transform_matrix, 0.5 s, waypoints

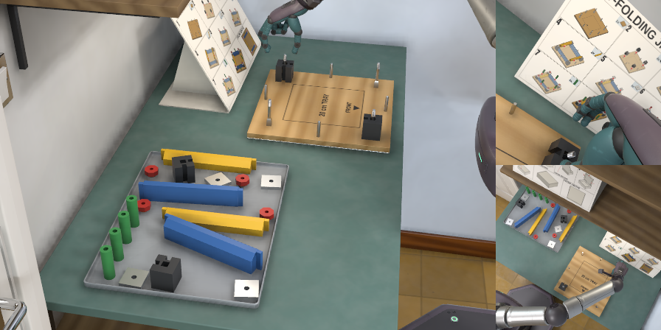R 621 -436 920, 0 3 -100, 100 -1 0, 57, tips 15 11 124, 24 83 126, 7 83 125, -10 40 66, -22 39 59. Base. Camera 394 1309 1755, 15 -81 -57, -98 -18 0
matrix: 0.009 1.000 0.004 0.621 1.000 -0.009 0.028 -0.436 0.028 0.004 -1.000 0.920; gripper: 0.057; thumb: 0.015 0.011 0.124; index: 0.024 0.083 0.126; middle: 0.007 0.083 0.125; ring: -0.010 0.040 0.066; little: -0.022 0.039 0.059
base: 0.000 0.000 0.000

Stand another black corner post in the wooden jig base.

matrix: -0.173 0.985 0.000 0.686 0.985 0.173 0.019 -0.243 0.019 0.004 -1.000 0.926; gripper: 0.056; index: 0.024 0.082 0.126; ring: -0.010 0.040 0.065; little: -0.021 0.039 0.060
